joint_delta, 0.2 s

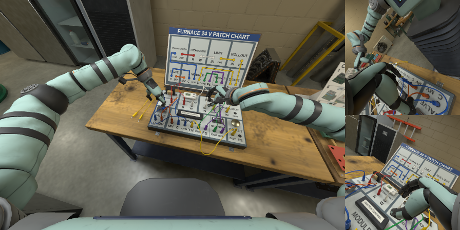R joints 52 71 -49 130 59 -73 107, 478 -167 207, 18 35 -92, 98 -6 16, 37, tips 13 15 105, 20 64 105, 5 64 105. L joints 76 42 -60 80 146 -100 -42, 474 73 192, 0 0 -100, 55 84 0, 36, tips 13 -6 94, 13 -73 95, 5 -37 62. Torso joints 287. Base. Head 0 49. Camera 115 0 587, 59 0 -81, 0 -100 0

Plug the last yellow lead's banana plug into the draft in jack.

R498504502505499501502501t500500500i500500500m500501500 L500502500507498503504501t499500500i500500500m500500500 B535538532 E500499
